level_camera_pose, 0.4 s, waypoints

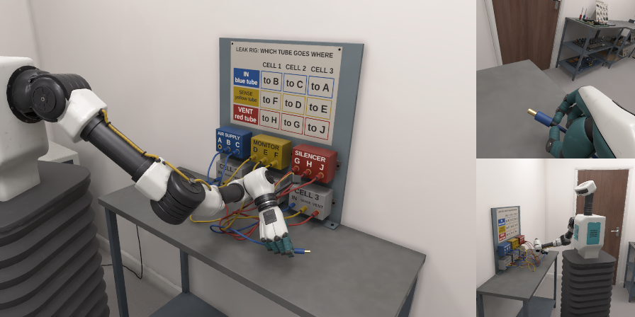R 155 592 816, 43 90 -11, -11 -7 -99, 0, tips 18 36 107, 19 55 108, 7 45 63, -10 43 56, -22 41 51. Base. Camera 636, 0 36 93, 100 -1 0
R539648454543590489489493401000t500500500i500500500m500500500r500500500l500500500 B500500500

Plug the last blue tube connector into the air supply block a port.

R529645453558580488510478403000t501508495i501493496l501499501 B500501500
